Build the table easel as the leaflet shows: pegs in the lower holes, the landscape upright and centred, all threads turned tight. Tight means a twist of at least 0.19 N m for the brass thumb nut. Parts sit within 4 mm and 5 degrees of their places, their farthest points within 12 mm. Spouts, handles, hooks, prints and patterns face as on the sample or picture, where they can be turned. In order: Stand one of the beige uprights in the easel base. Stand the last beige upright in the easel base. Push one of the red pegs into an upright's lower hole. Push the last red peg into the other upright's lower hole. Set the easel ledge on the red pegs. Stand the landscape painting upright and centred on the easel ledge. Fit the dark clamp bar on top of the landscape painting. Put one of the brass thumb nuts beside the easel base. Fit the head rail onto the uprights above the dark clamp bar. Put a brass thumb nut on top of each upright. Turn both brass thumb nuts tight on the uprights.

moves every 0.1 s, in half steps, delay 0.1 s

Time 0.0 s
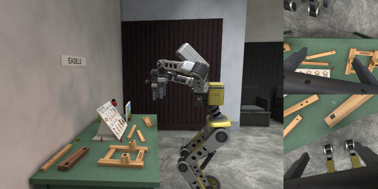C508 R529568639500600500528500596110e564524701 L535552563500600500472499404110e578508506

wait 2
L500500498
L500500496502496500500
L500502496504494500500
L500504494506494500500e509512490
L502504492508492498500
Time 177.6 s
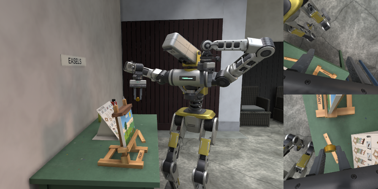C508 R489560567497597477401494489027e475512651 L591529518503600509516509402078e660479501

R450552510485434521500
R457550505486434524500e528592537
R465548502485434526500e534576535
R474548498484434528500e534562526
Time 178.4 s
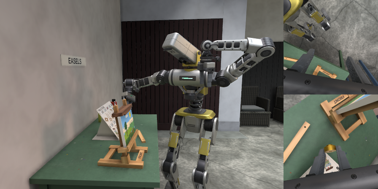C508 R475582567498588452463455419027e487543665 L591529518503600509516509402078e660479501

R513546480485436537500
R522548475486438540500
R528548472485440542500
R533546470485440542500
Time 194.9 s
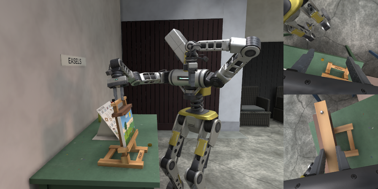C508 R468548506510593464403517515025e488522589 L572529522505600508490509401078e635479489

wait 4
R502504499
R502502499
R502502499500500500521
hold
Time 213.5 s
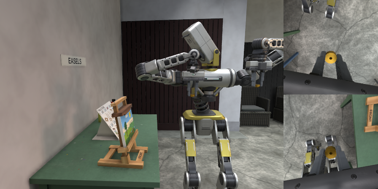C508 R566542503499600500400499508025e501508523 L651529496500600500600500492025e717475526

L498500500 B513499458
R498500500 B515499452
B516500446
B517499441
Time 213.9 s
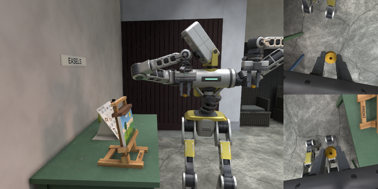C508 R555542504500600500403499522025e493508534 L638529486500600500597500478025e708475505

B518499437
B520499433
B521499429
B522498425
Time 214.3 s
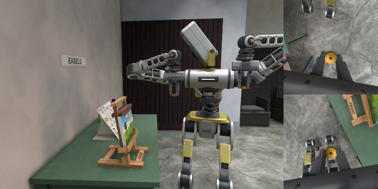C508 R540542509500600500409499542025e486508551 L618529474500600500591500458025e690475479

R498500502 B522498423
L498498501 B523498420
B524498418
B525498417
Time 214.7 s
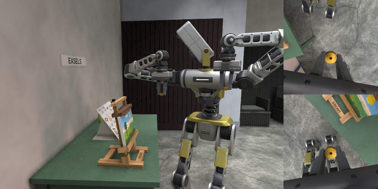C508 R524542520500600500422499562025e481508573 L591529467500600500578500438025e662475454

B525499417
B524499417
B524498417
B524498417
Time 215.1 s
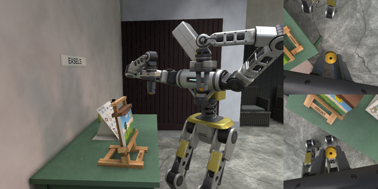C508 R511542534500600501440499580025e483508596 L562529465500600500560500420025e627475436

B524498418
B523498421
B523498423
B522499426
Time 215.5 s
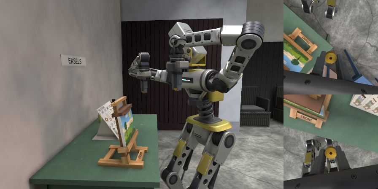C508 R501542550500600500462500592025e489508618 L534529472500600500538500408025e591475427

B521499429
B519499433
B518499438
B517499443
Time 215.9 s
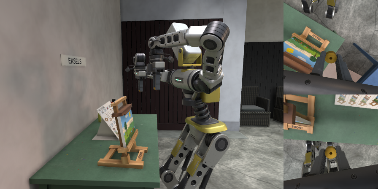C508 R497542566500600500481500598025e499508634 L513529482500600500519500402025e559475426

B516499447
B514499452
B512499458
R501498498 B510500465
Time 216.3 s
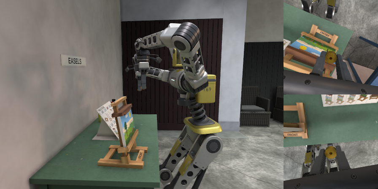C508 R496542578500600500498500600025e508508645 L498529493500600500502500400025e536475430

L501500498 B509500471
B507500477
B505500483
R500500500 L502500498 B503500490
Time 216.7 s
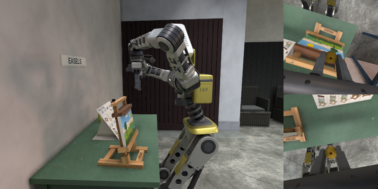C508 R496542583500600500504500600025e513508649 L493529497500600500496500400025e525475433

L502500498
hold
hold
hold
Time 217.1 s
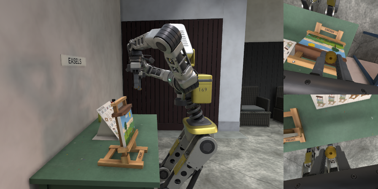C508 R496542583500600501504499600025e513508649 L492529498500600500496500400025e524475433

hold
E507500
E524503
E550506
E580510
E608513
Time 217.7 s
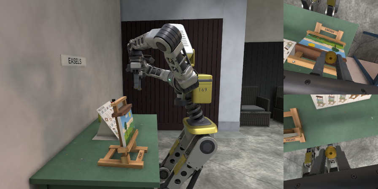C508 R496542583500600501504499600025e513508649 L492529498500600500496500400025e524475433

E632516
E650518
E662519
E667520
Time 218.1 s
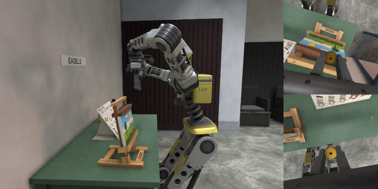C508 R496542583500600501504499600025e513508649 L492529498500600500496500400025e524475433

E665519
E656518
E640517
E618514
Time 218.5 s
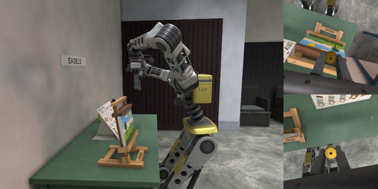C508 R496542583500600501504499600025e513508649 L492529498500600500496500400025e524475433

E592511
E561507
hold
hold
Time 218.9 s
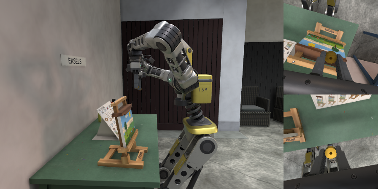C508 R496542583500600501504499600025e513508649 L492529498500600500496500400025e524475433

hold
hold
hold
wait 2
R495504497499492502500 L495502493501494498500
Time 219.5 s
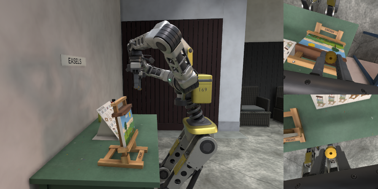C508 R496542583500600501504499600025e513508649 L492529498500600500496500400025e524475433

R487512494501482503500e497494496 L488506483502486496500
R477522489502466505500e493496492 L476508466501472494500
R464528483503452508500e484506488 L464508454502460492500e493534477
R454534480503438508500e477516482 L453512446501446489500
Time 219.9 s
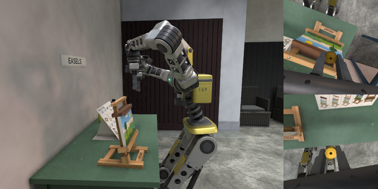C508 R492545581497600501485499599025e511509648 L489530493503600501511501401025e524480430

R447534477505428509500e475516479 L442516445497438488500
R446528478506424510500 L434520462492438489500
R445520480507424508500 L430524480486442491500
R445512480508424506500 L433528496486450493500
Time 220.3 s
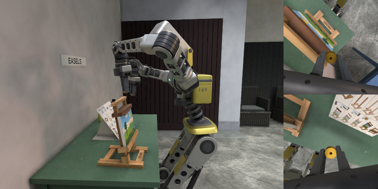C508 R480552576490599501437493577025e505512643 L476534483511599502554495416025e519481432

R445506480509422504500 L442528510487462496500e448506539
R447500481509422504500 L463522513489478499500e458510531
R450496480511422505500 L479514512494488499500
R454490480512422503500 L490506506
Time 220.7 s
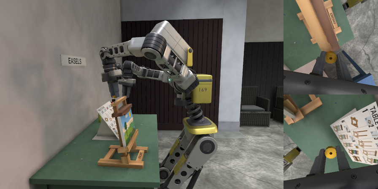C508 R468553572487599501405487529025e500513637 L465540484515599496572486432025e510482439

R455486478511422501500
R458482477512420499500e482488469
R462480477512420499500e483484467
R469478476510422498500e484486468
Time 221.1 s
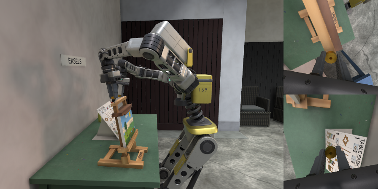C508 R458549567486599501408487462025e496511629 L464540485515599496573486433025e510482439

R473476474508422497500e486488469
R478476472509422495500
R484476468510422494500
R491478464508422493500
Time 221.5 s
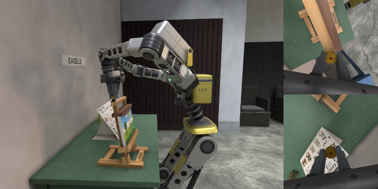C508 R453544560490599501444495417025e492509621 L464540485515599495573486433025e510482439

R499478462503424493500e491474463
R509480458502424492500e495468464
R515482454501424489500e492482461
R524488450499426488500e493482459
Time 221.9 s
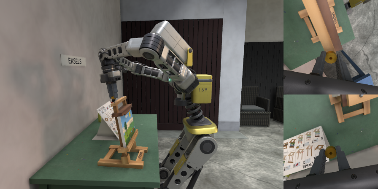C508 R454540553496600499492499400025e491504612 L464540485515599496573486433025e510482439

R532492447497428488500e495482460 L500500500
R541496442497428488500e494494457
R549500439494430486500e490506455
R550504442493438488500
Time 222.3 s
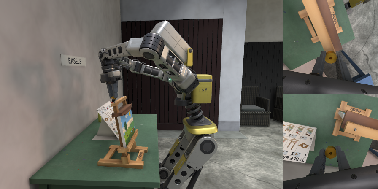C508 R462539540506600497545495411025e489502603 L464540485515599496573486433025e510482439

R547506449493448488500
R536504462495464491500
R524504478496480494500
R511502490497490496500
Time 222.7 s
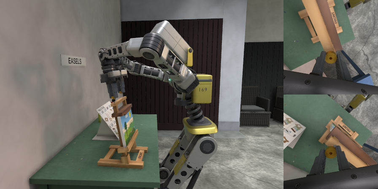C508 R470540530515599497571487431025e488505597 L464540485515599496573486433025e510482439

hold
hold
hold
R500502500499500502505 L500502500500500500505
R500504500 L498504499
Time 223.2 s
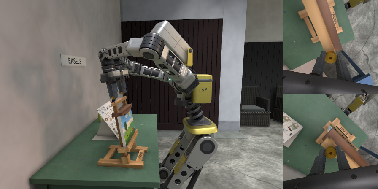C508 R471540530516599496573485433025e488505596 L464540485515599496573486433025e510482439

R500508500 L498508499
R500510500 L498512499
R500512500 L500514500501500498500
R502514501 L500512500
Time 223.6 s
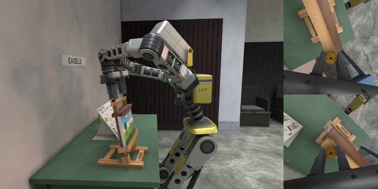C508 R471542530516599496573486434025e488506597 L464542485515599496573486433025e509483439

R502512501 L500510500
R500508500 L500508500
R500504500 L503508499
R500504500500508500500 L503510499501506498500
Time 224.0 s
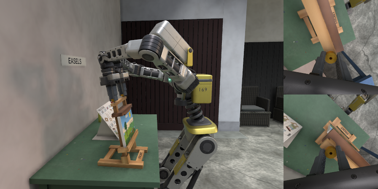C508 R472544530516599496573485434025e487507597 L464543485515599496573486433025e509484439

R500506500507546499500e503488504 L503510499506544496500
R500506500514586498500 L501510498513586495500
R500506500517606497500 L501510498518606495500e494522490
R498506499518610495500 L501510498518610495500e494520490
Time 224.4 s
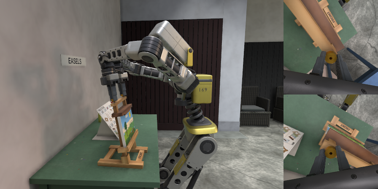C508 R472544530516599496539490408025e488505598 L464543485515599496539490408025e508487438

R500506500518610495500 L501510498518610495500e493522492
R500504500518610495500 L501510498518610495500e493522492
R500504500518610495500 L501510498518610495500e493522492
R500504500515610496500 L501510498516610494500e492522494
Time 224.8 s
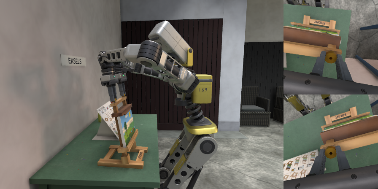C508 R472544530516599496459503409025e489500598 L464543485515599496459503409025e506491436

R500504500515610496500 L499510497516610494500e494522495
R500504500516610494500 L499510497518608495500e494520495
R500504500518610495500 L501510498518608495500e495520493
R500504500518610495500 L501510498518610495500e494520495
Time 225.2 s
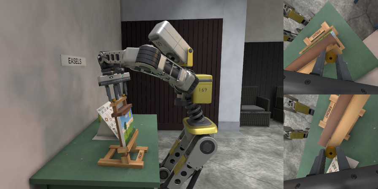C508 R472544530516599496406514469025e491496598 L464544485516599496406514468026e505495435

R500504500518610495500 L501506498517610497500e495518496
R500504500518610495500 L501506498517610497500
R502504501515610496500e512474499 L500506500517610497500e495516496
R502504501515610496500 L500506500517610497500
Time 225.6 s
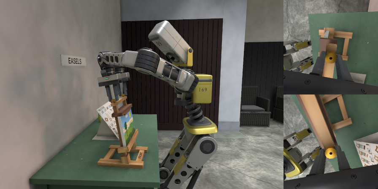C508 R472544530516599496414516549025e493491597 L464544485517599496414516549025e504498434

R500504500518610495500 L500506500517610497500e497514496
R501504498518608495500e513472491 L499506497519610498500
R501504498516608494500 L499506497519608498500
R501504498516610494500e516472490 L498506499519608498500
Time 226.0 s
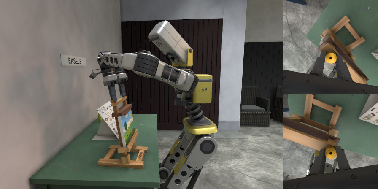C508 R472544530516599496478507597025e495485596 L464544485517599496478508597025e503501434

R501504498516610494500 L498506499519610498500
R501504498515602496500 L500506500517602497500e499510497
R501504498510564498500 L500506500512564499500
R501504498503524499500 L500506500504524500500
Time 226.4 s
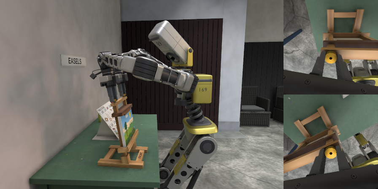C508 R472544530516599497551495586025e499480594 L464544485516599496550495586025e502503434

hold
hold
R494504495 L493506497
R489506495497500501515 L489508495500500500515
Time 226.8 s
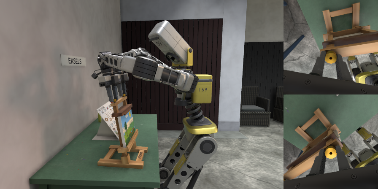C508 R472544530516599497555494583025e498480593 L464544485516599496554494584025e502504434

R492506494 L489508495
R495504496
hold
R500500500500498500500
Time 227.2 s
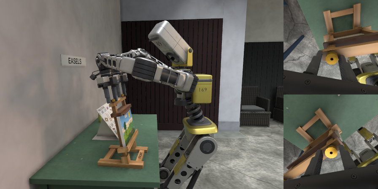C508 R470545529516599496555495583040e498481593 L462545484517599496554494584040e502504434

R502502501501500498500 L502500501
R503502499502494496500 L502502501501492498500
R502502501494458499500e494510499 L502502501496458500500
R500502500486420502500 L500502500487420500500
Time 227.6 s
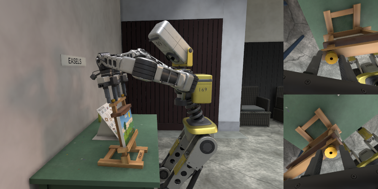C508 R471545529518598497550494587040e497482592 L463545484517598497549494587040e502504434

R500500500483404503500 L500500500481404502500e504486502
R500500500483402503500 L499500502481400502500
R500500500483400503500e488522507 L500500500483400503500
R500502500482400505500 L500500500483400503500
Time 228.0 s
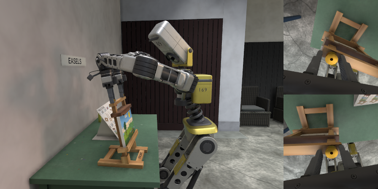C508 R471545529518598497481507598040e494488595 L463545484518598497479507598040e503501434

R500500500482400505500e490520506 L500500500481400502500e504484500
R500500500483400503500 L500500500481400502500
R500500500483400503500 L500500500481400502500
R500502500483400503500e492522503 L500502500483400503500e505486503
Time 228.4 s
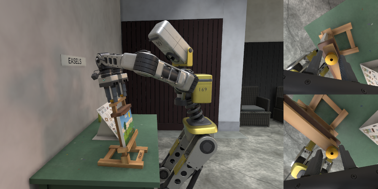C508 R471545529517598497419516556040e492493596 L463545484518598497418516555040e503499435

R500502500483400503500 L500500500482402505500
R500500500483402503500e493518501 L502498501481402502500
R500500500481402502500 L499500502481400502500
R500500500481400502500 L498500499481400502500
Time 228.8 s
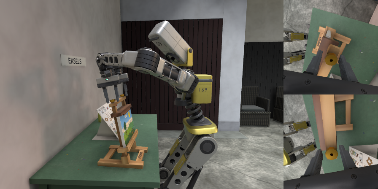C508 R470545529518598497403517484040e490498596 L463545484517598497403517483040e504496435

R500500500482400505500e496518500 L500500500483400503500e505484503
R500500500482400505500 L500500500483400503500
R500500500482400505500e496514500 L500500500483400503500e506482505
R500502500483400503500 L500500500481400502500
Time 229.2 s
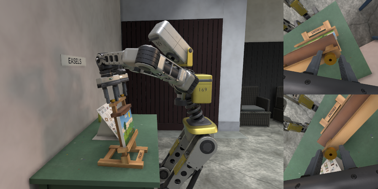C508 R470545529517598497449506414040e489502597 L463545484517598497450506414040e506492436

R500500500483400503500 L500500500481400502500
R500500500483400503500e496514498 L500500500483400503500e505480507
R500500500483400503500 L500500500483400503500
R501500498483408503500 L500500500483408503500
